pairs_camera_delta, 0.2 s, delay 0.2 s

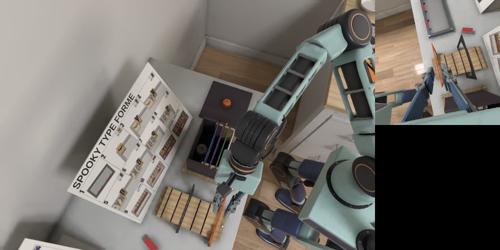R 96 225 693, -15 76 63, -93 -32 17, 20. Base. Camera 892, -1 -40 -91

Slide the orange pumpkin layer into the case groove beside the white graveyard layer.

position x=-4 y=+29 z=+7 rotation rx=-0.2 ry=-0.1 rz=+0.1 | base forward=+0 left=+0 turn_left=+0.0
